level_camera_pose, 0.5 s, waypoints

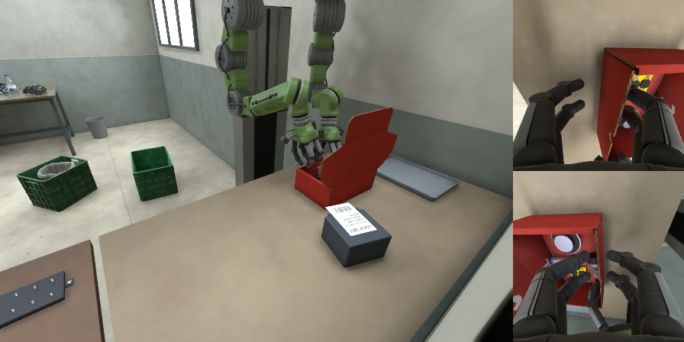R 192 392 754, 27 96 1, -51 13 85, 24, tips 19 -20 146, 18 20 146, -18 20 146, -18 -20 146. L 284 443 832, 2 96 -30, 56 -26 -79, 42, tips 19 29 146, 18 -29 146, -18 -29 147, -18 29 146. Base. Camera 488, 0 50 87, 100 -1 0
R548598439527596501449513585024t500500500i500500500m500500500r500500500 L571611458502596470556474421042t500500500i500500500m500500500r500500500 B500500500

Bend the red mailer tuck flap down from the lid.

R549604439528596501449513585026t500499500i500501500m500501500r500499500 L571614458502596470556475421042r500501500
